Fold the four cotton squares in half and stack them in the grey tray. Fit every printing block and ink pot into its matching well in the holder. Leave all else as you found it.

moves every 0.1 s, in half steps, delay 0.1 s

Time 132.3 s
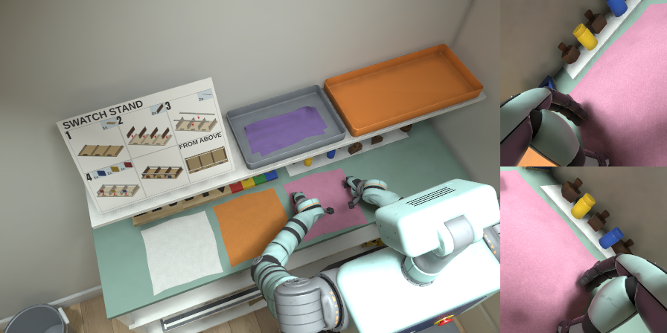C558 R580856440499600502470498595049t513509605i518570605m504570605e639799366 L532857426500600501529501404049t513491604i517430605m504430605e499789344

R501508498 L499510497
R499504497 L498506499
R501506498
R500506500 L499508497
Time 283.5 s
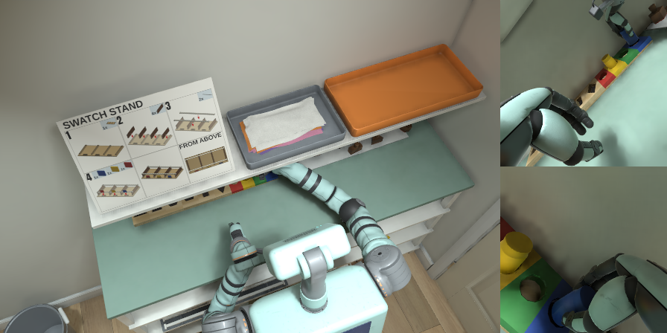C558 R503846468496600509467490594025t512518605i518555606m503557605e573826406 L475836391491597523533524409018t513476604i518446605m503445605e457857325

R500498500
R500500500497500501500
R502504501
R500504500
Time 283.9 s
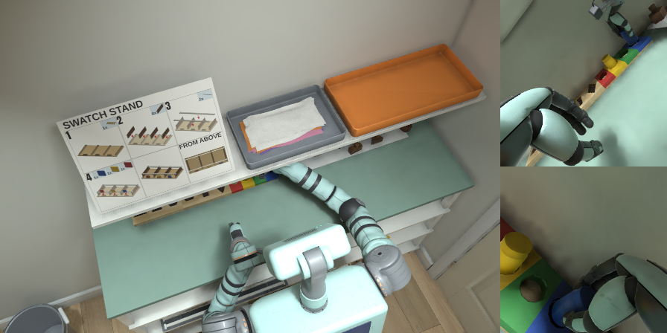C558 R502846469496600507467492594025t512518605i518555606m503557605e573826406 L475836391491597523533524409018t513476604i518446605m503445605e457857325

R501506498
R501506496
R501508498
R501508498
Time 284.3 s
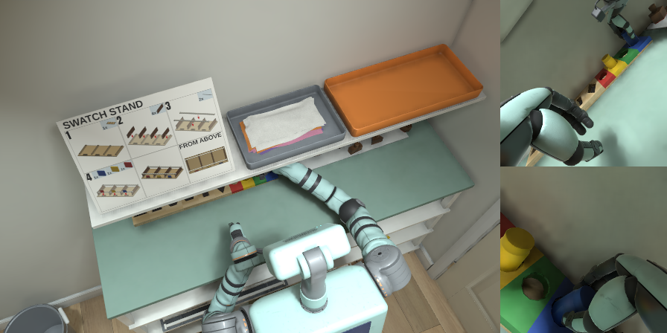C558 R503848469496600507467492594025t512518605i518555606m503557605e573826406 L475836391491597523533524409018t513476604i518446605m503445605e457857325

R501506498
R501502498
hold
hold
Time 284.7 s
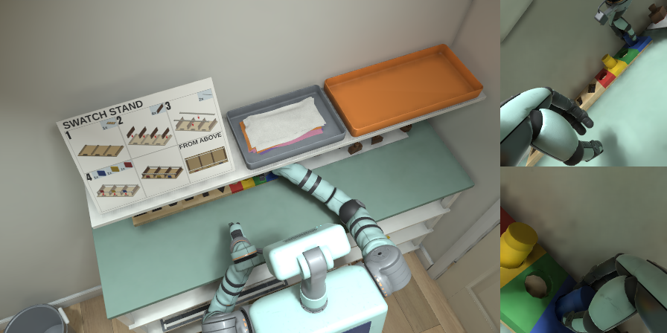C558 R502850469496600507467492594025t512518605i518555606m503557605e573827405 L475836391491597523533524409018t513476604i518446605m503445605e457857325

Rt501509498i499494498m500498499
Rt499500500i500499500m500499500
Rt500499500i500501500m500501500
Rt500499500i500502500m500502500
Rt500499500i500502500m500503500
Rt500498500i500503500m500503500
Rt501494500i500509500m500507500
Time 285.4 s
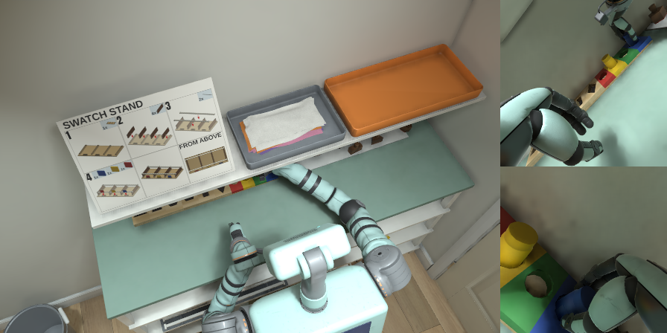C558 R503850469496600507467492594030t512516605i518558606m503559605e573827405 L475836391491597523533524409018t513476604i518446605m503445605e457857325

Rt501495500i500508500
Rt500499500
Rt500501500
hold
Ri499500500
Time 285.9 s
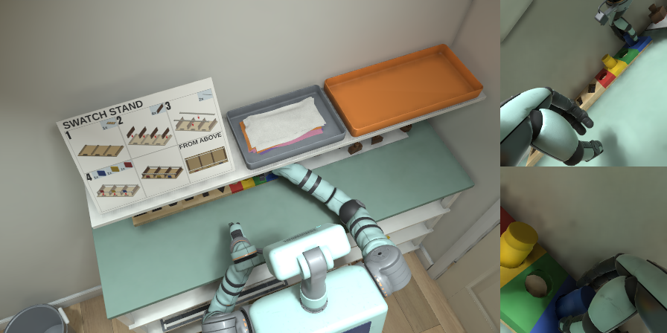C558 R503850469496600507467492594040t513513605i518566606m503566605e574827405 L475836391491597523533524409018t513476604i518446605m503445605e457857325

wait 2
R501492496
R501488496
R501478496
R501470496501500498500
R501468496
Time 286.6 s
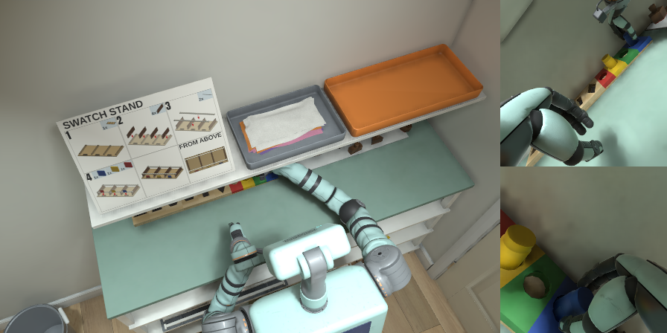C558 R503848469496600507467492594040t513513605i517566606m503566605e573827406 L475836391491597523533524409018t513476604i518446605m503445605e457857325

R505468498501500498500
R513472499503500499500
R523476500504500501500
R545484507504502501500
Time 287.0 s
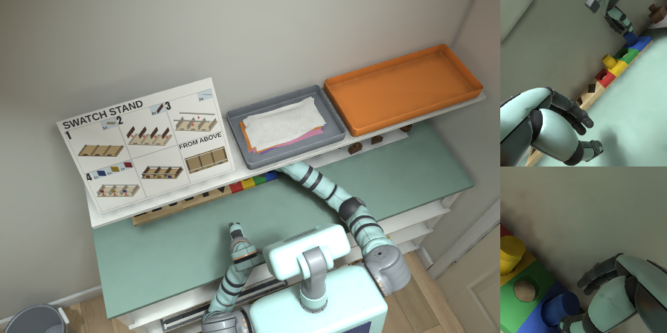C558 R504842469497600508467491594040t513513605i517566606m503566605e574825407 L475836391491597523533524409018t513476604i518446605m503445605e457857325

R566488513502504501500
R578492515502506501500
R582494517503508499500
R583494519503508499500e556498498
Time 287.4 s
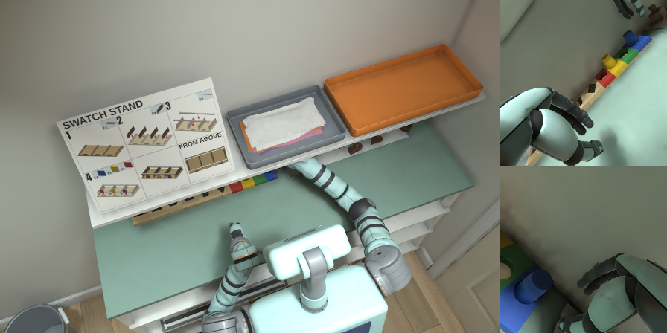C558 R517840472496599511469489595040t513513605i517566606m503566605e584827406 L475836391491597523533524409018t513476604i518446605m503445605e457857325

R583494519502508501500e557496496
R583496517500508500500e554496493
R583494517500508500500
R583494519502508501500
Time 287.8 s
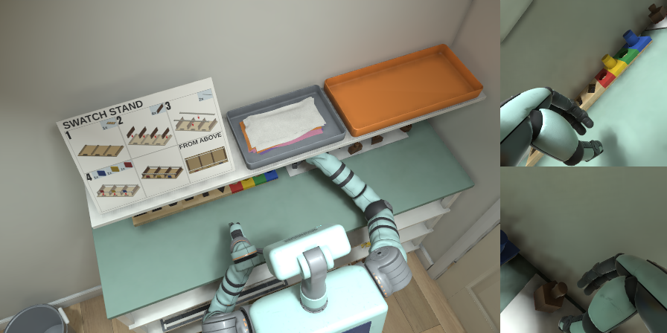C558 R536839476497599512475488596040t513513605i517566606m503566605e597827405 L475836391491597523533524409018t513476604i518446605m503445605e457857325

R581494523503508499500
R579496528503508499500
R577498534502508501500
R576500536500508500500
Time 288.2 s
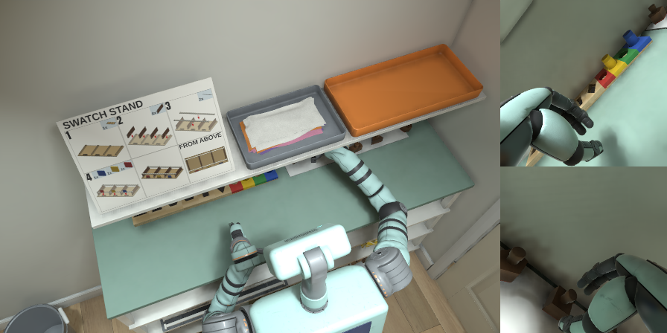C558 R554839482497599514481486597040t513513605i517566606m503566605e607825402 L475836391491597523533524409018t513476604i518446605m503445605e457857325

R576498536501508498500
R575498538503508499500
R575498538503508499500
R574498535503508499500
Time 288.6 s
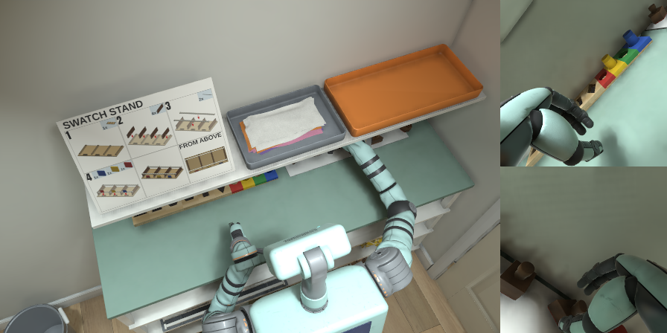C558 R572840491498599514487486598040t513513605i517566606m503566605e613822402 L475836391491597523533524409018t513476604i518446605m503445605e457857325

R574498535502508501500
R574498537502508501500
R570498536503508499500
R558502529501506498500
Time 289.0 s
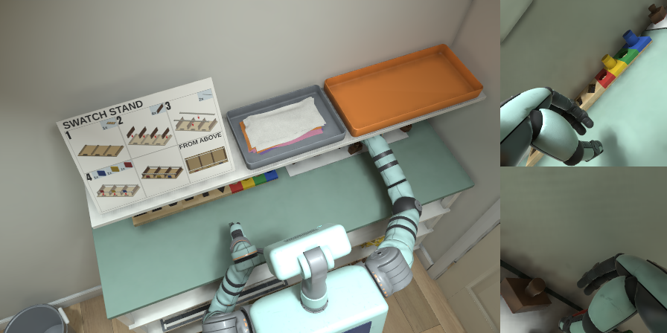C558 R589840500498599515493485599040t513513605i517566606m503566605e616817403 L475836391491597523533524409018t513476604i518446605m503445605e457857325

R541502522501506498500
R523502513
R509500505
R502498501
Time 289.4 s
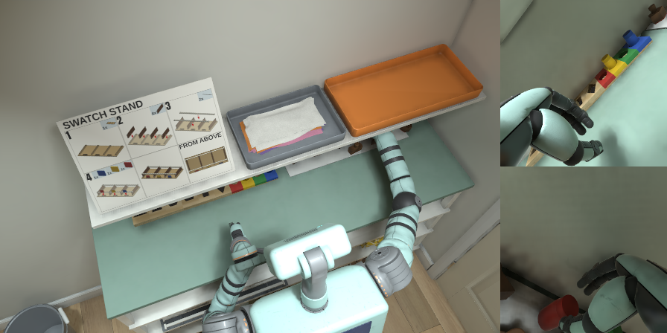C558 R598842505499599515496485599040t513513605i517566606m503566605e615814405 L475836391491597523533524409018t513476604i518446605m503445605e457857325

hold
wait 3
R497496497
hold
R497494497
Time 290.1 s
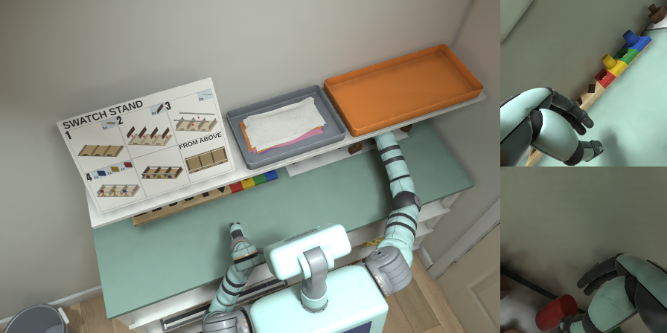C558 R599842506499599515497485599040t513513605i517566606m503566605e615814405 L475836391491597523533524409018t513476604i518446605m503445605e457857325

hold
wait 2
R500500496
R500504496
R499508497
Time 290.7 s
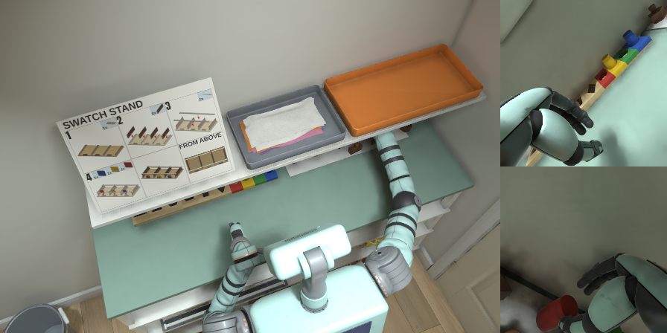C558 R599842506499599515497485599040t513513605i517566606m503566605e615814405 L475836391491597523533524409018t513476604i518446605m503445605e457857325

R499514497
R499516497
R499516497
R499518497
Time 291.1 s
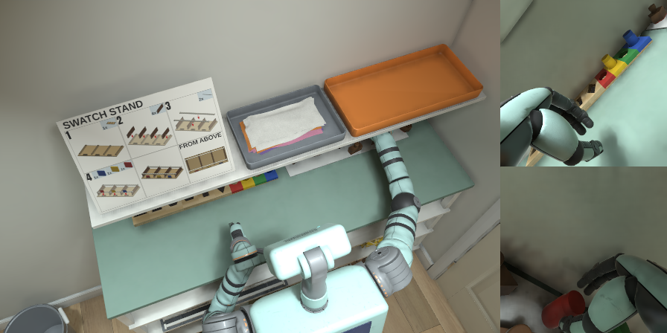C558 R599846506499599515496485599040t513513605i517566606m503566605e614816404 L475836391491597523533524409018t513476604i518446605m503445605e457857325

R499516497500502500500
R499510497
R499504497500500500500
hold
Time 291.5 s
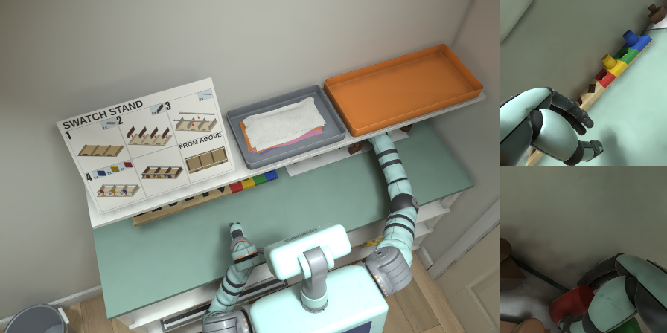C558 R599850506499599515497485599040t513513605i517566606m503566605e613817404 L475836391491597523533524409018t513476604i518446605m503445605e457857325

R500496496
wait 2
Rt500503500i500496500m500497500
Rt500506500i500494500m500495500
Ri500494500
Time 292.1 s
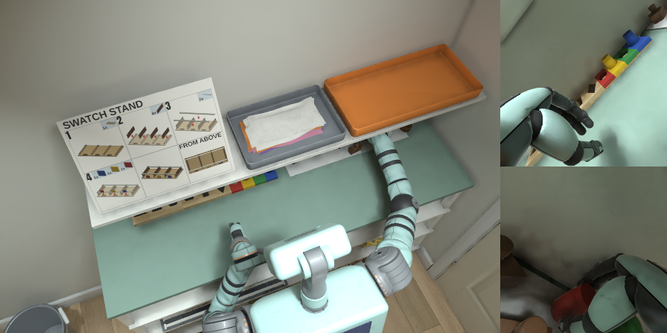C558 R599851506499599515497485599040t513513605i517565606m503565605e613817404 L475836391491597523533524409018t513476604i518446605m503445605e457857325

Rt500505500i500493500m500495500
Rt500505500i500493500m500495500
Rt500500499i500498499m500495500
Rm500495500
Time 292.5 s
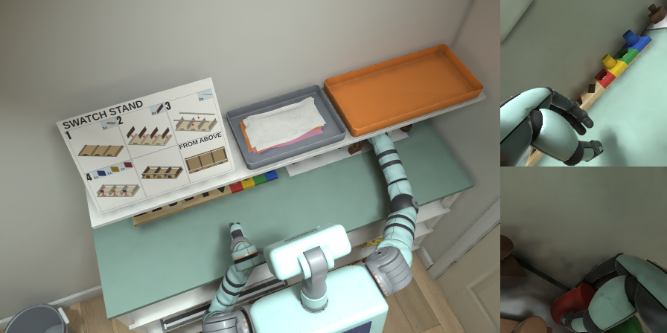C558 R599851506499599515497485599028t513518605i517559606m503559605e613817404 L475836391491597523533524409018t513476604i518446605m503445605e457857325

Rt500506499i500494499m500499500
Rt501514498i500490498m500499499
Rt501519496i500488497m500498498
Rm500497498
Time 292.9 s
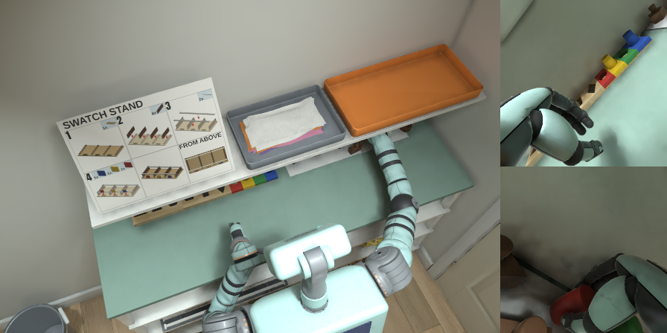C558 R599851506499599515497485599027t512518605i518557606m503557605e613817404 L475836391491597523533524409018t513476604i518446605m503445605e457857325

Ri499488497m501496499
Rt503516496
Rt503517496
Ri499487496
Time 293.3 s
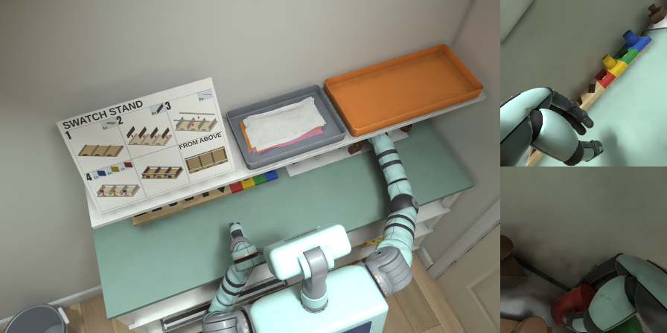C558 R599851506499599515497485599026t512519604i518557606m504558605e613817404 L475836391491597523533524409018t513476604i518446605m503445605e457857325

Rm500495498
R499492497t502518495
R499486497
R500474496
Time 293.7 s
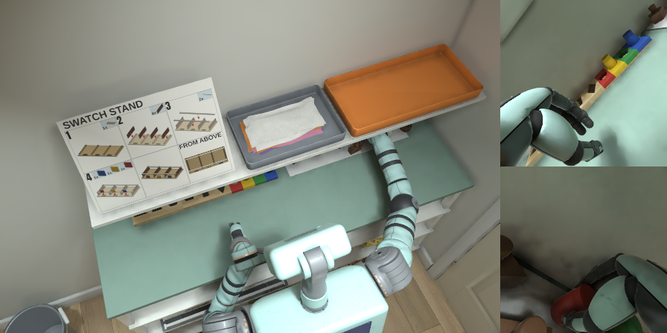C558 R599850506500599515497485599025t512519605i517557606m504557605e613817404 L475836391491597523533524409018t513476604i518446605m503445605e457857325

R500466494
R500466489
R501468486
R506472474
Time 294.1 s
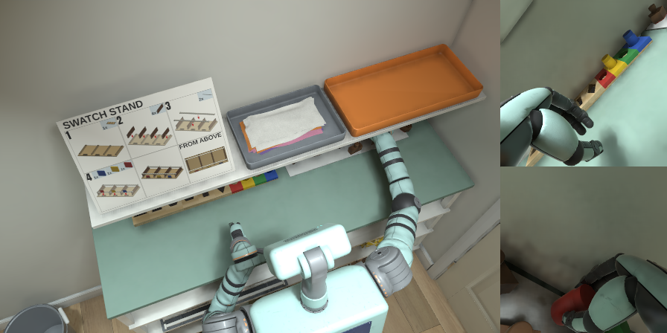C558 R599845505500599515497485599025t512519604i517557606m504557605e615816404 L475836391491597523533524409018t513476604i518446605m503445605e457857325

R510480463
R514488454
R516492448
R513494445
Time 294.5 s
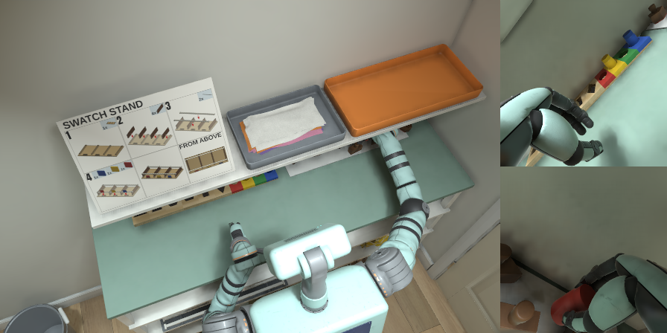C558 R601841498500599515497485599025t512519604i517557606m504557605e622817399 L475836391491597523533524409018t513476604i518446605m503445605e457857325

R508496445
R492498448497496501500
R476496450497494501500
R461498453498492499500
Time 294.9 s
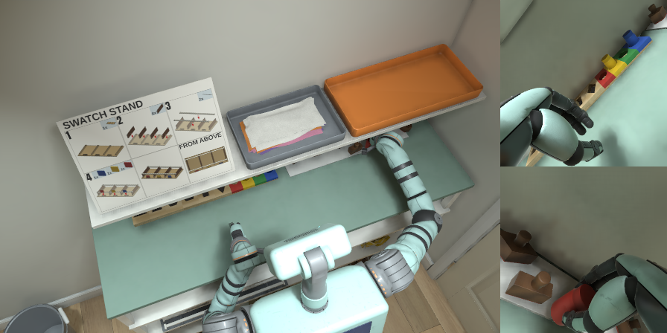C558 R602841487499599515496485599025t512519604i517557606m504557605e630820390 L475836391491597523533524409018t513476604i518446605m503445605e457857325

R449498454500490500500
R440498455499488502500
R432498459497488501500
R421498465498490499500
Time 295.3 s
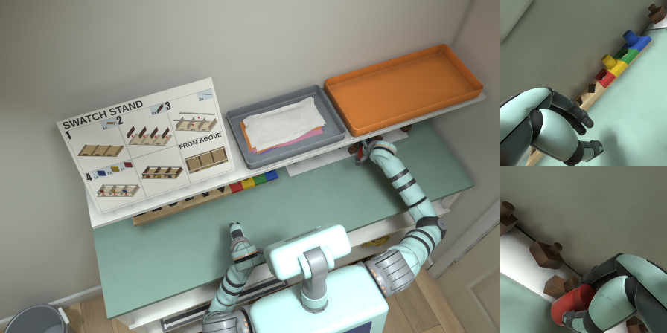C558 R592841477498599515489485598025t512519604i517557606m504557605e633822387 L475836391491597523533524409018t513476604i518446605m503445605e457857325

R413498469500490500500
R411498470499488502500
R411496470499488502500
R409496469500490500500
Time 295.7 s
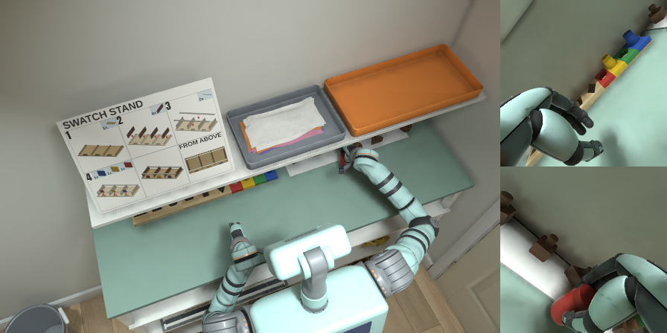C558 R574841470497599514481486597025t512519604i517557606m504557605e627825389 L475836391491597523533524409018t513476604i518446605m503445605e457857325

R411496470500490500500
R411496470499488502500
R411498470499488502500
R411498470500490500500
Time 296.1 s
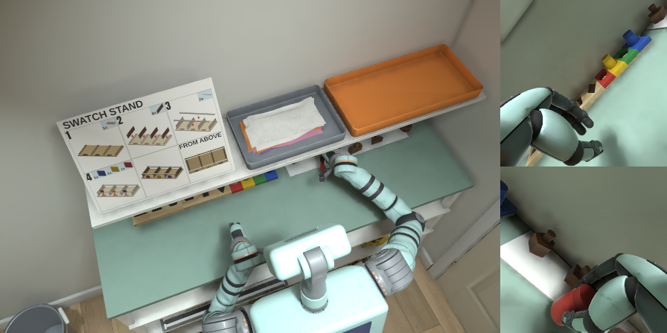C558 R554842464496599514473486595025t512519604i517557606m504557605e618828394 L475836391491597523533524409018t513476604i518446605m503445605e457857325

R411498470500490500500
R412496468500488500500
R412496468500488500500
R413498470499490502500
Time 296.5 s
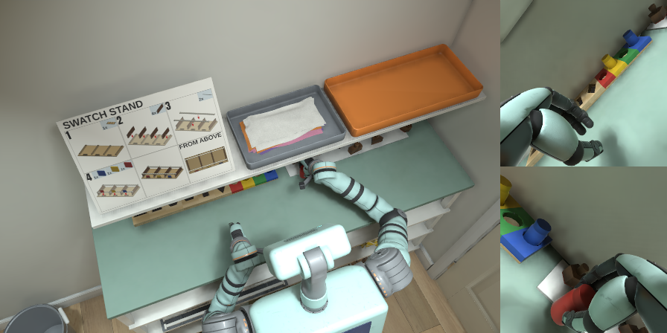C558 R534842457495599513466486593025t512519604i517557606m504557605e605831399 L475836391491597523533524409018t513476604i518446605m503445605e457857325

R413498470499490502500
R411496470502490501500
R411496470502488501500
R413498470499488502500t503518496
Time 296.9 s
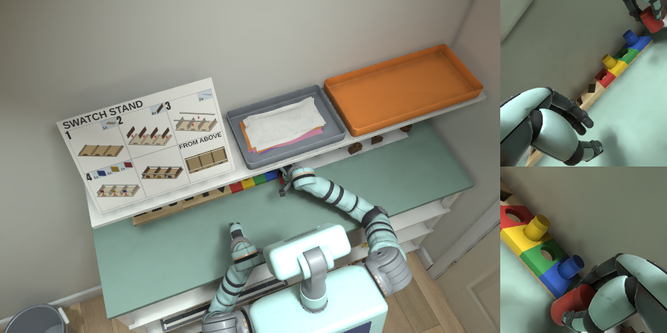C558 R514842451494599513459486590025t512519604i517557606m504557605e590832402 L475836391491597523533524409018t513476604i518446605m503445605e457857325

R415498471499490502500
R418498479500490500500
R424498490500490500500
R433498502501492503500
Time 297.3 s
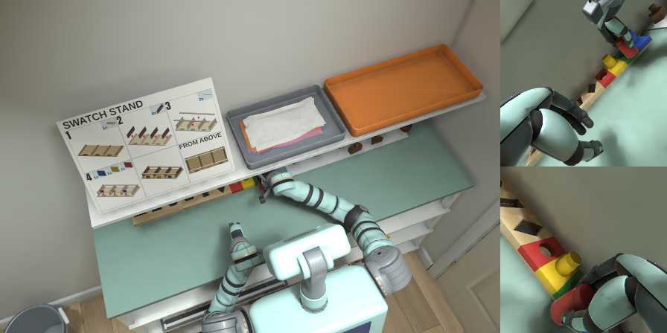C558 R495843446493599512451486586025t513519605i517557606m504557605e575831403 L475836391491597523533524409018t513476604i518446605m503445605e457857325

R436498510501492503500
R439498513502492501500
R441498514502492501500
R454498519501494503500
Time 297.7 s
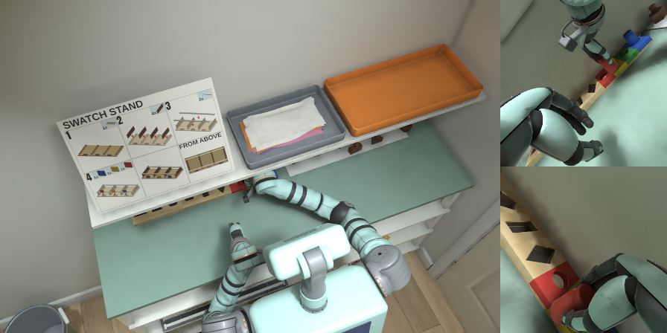C558 R479843447493599512446486583025t513519605i517557606m504557605e564826404 L475836391491597523533524409018t513476604i518446605m503445605e457857325

R467500524499496502500
R477504527
R485504527502498501500
R492502521502498501500
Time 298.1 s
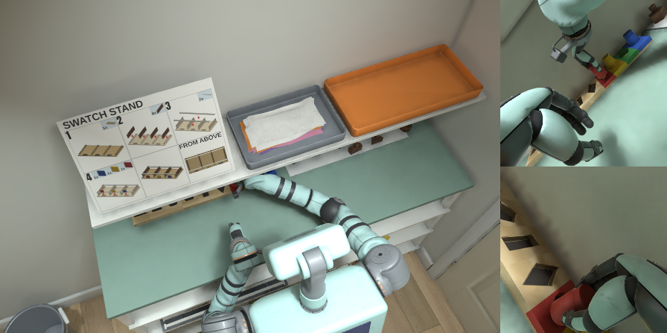C558 R470844452492599511443487581025t513519605i517557606m504557605e556821404 L475836391491597523533524409018t513476604i518446605m503445605e457857325

R495500513
hold
hold
hold
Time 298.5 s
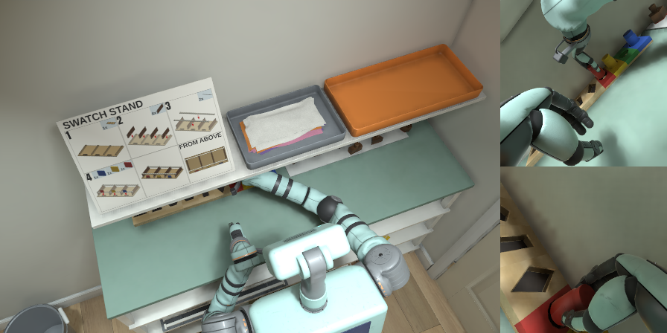C558 R469845456492599511442486581025t513519605i517557606m504557605e554819405 L475836391491597523533524409018t513476604i518446605m503445605e457857325

hold
R503496499
R504498500t501519495i500487497m500496499
R504498500
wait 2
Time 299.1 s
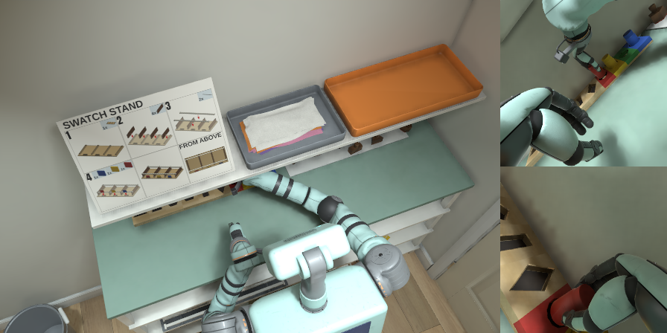C558 R469845456492599511442486581025t513519605i518557606m503557605e554819405 L475836391491597523533524409018t513476604i518446605m503445605e457857325

hold
R501498498499500502500
R500498500497500501500
R502500501496500500500
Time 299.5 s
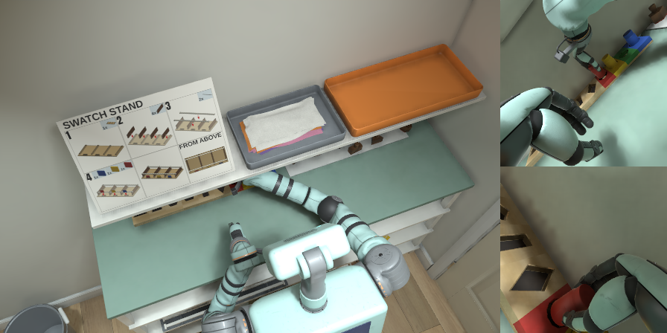C558 R469845456491599511443486581025t512519605i518557606m503557605e555819405 L475836391491597523533524409018t513476604i518446605m503445605e457857325

R502502501
R501502498499500502500
R501502496499500502500
R503502499
